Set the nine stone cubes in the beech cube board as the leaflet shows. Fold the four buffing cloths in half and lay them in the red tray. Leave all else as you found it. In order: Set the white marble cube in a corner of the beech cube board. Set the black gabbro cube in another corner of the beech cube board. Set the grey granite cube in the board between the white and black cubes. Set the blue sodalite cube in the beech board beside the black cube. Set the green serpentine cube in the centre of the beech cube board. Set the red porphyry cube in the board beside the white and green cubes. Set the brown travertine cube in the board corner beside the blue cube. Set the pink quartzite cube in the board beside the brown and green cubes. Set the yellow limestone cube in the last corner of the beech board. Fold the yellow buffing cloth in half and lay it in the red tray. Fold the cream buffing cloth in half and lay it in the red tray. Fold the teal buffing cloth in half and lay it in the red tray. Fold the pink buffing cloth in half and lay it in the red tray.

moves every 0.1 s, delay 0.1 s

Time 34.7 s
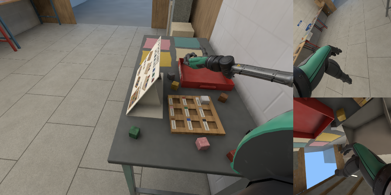C544 R564577416507487599422561513062t515508624i524585625m506585625r490541566l479539560e610540292 L355556275500600501542500409096t515512623i521394624m504394625r487393622l472396602e383560189 E475542

R520519497478527558500
R518520494480526554500
R517518493482525551500e502511493
R516517492484524548500
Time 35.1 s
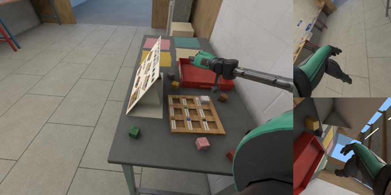C544 R574588414534541585409489541062t515508624i524585625m506585625r490541566l479539560e610543289 L355556275500600501542500409096t515512623i521394624m504394625r487393622l472396602e383560189 E475542

R515515492485523544500
R514512492487522540500
R512510492489520536500
R511508493491518531500e503502493
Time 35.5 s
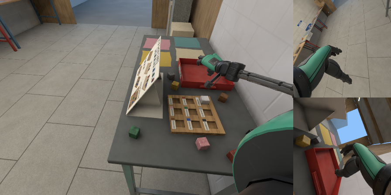C544 R580595409519576562449453572062t515508624i524585625m506585625r490541566l479539560e611547286 L355556275500600501542500409096t515512623i521394624m504394625r487393622l472396602e383560189 E475542

R510505494493515526500e503500494
R508504495494512521500e502501496
R506503497496510516500e501501497
R505502498497507510500e501500497
